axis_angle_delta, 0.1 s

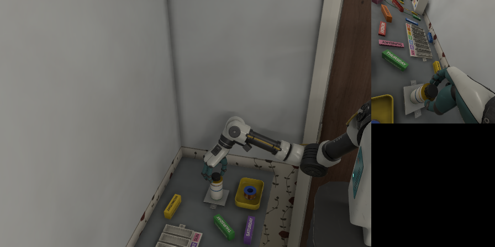R 509 -294 925, 0 -2 -100, 67 74 -1, 43, tips 15 18 124, 24 75 125, 6 76 125, -10 40 66, -21 39 60. Base. Camera 232 737 1932, 29 -77 -57, -95 -31 -7

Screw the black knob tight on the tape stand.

position: 0.1 0.0 0.1; rotation: 0.02 0.02 1.00 30.5; gripper: 4.3; thumb: 0.0 0.0 0.0; index: 0.0 0.0 0.0; middle: 0.0 0.0 0.0; ring: 0.0 0.0 0.0; little: 0.0 0.0 0.0
base: 0.0 0.0 0.0
